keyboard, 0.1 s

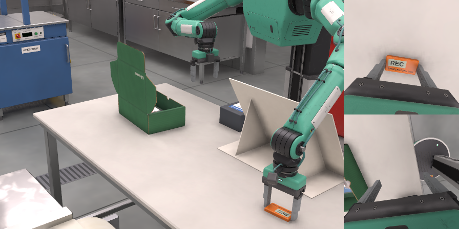R 148 618 1950, 0 100 0, 85 0 53, 110. L 313 744 1112, 0 100 0, -71 -1 70, 79. Base. Camera 759, 0 38 93, 100 -1 0

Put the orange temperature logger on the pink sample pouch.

L> a1 r13 w1 x10
